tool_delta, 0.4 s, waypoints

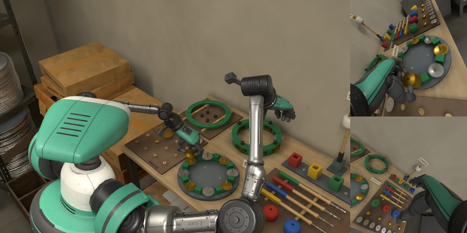R 240 690 856, 0 100 0, 73 0 68, 96, tips 15 -12 123, 21 106 124, 4 106 125, -13 107 122, -28 104 102. L -2 1049 1124, 0 100 1, -92 0 38, 22, tips 16 -21 106, 16 -73 108, 6 -44 68, -9 -41 61, -21 -41 55. Base. Camera 1107, -4 60 80, 100 6 0

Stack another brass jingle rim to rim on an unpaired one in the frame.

R500499500500500500500 L502498503503506500498t500499499i500502499m500500501r500500500l500500500 B500500500
